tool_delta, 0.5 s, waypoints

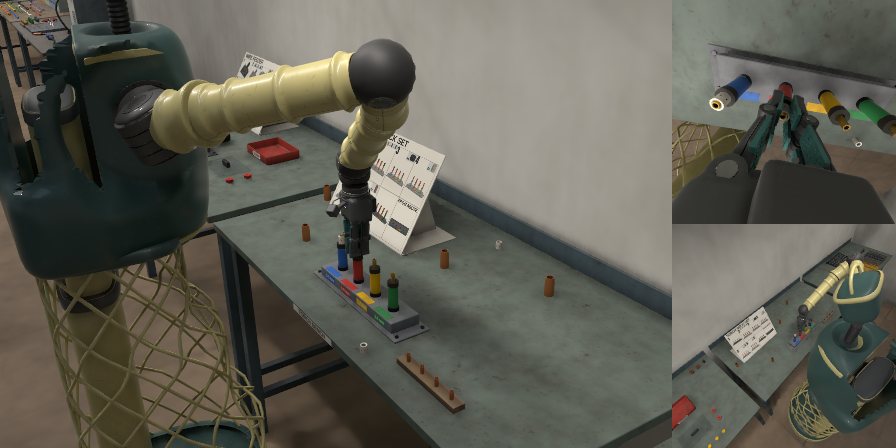R 9 825 1602, -1 100 2, 38 2 -92, 12. Base. Camera 957, -2 43 90, 100 5 0

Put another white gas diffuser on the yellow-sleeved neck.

R500500501500500500518 B500500500
